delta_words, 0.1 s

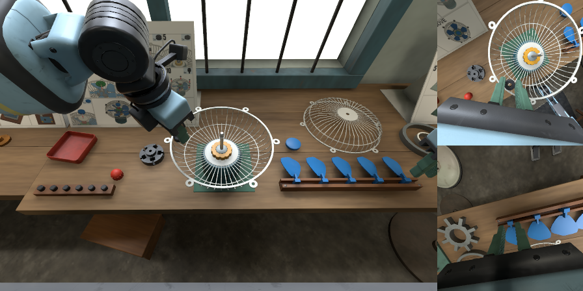R 478 398 234, 0 100 -5, -100 0 1, 22. L -84 308 272, 16 97 17, 74 0 -67, 21. Base. Head 0 52. Camera 1260, 0 79 62, 100 0 0

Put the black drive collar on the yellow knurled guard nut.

R right 0 L right 51 up 11 away 6 cw 6 close 20 B500500500
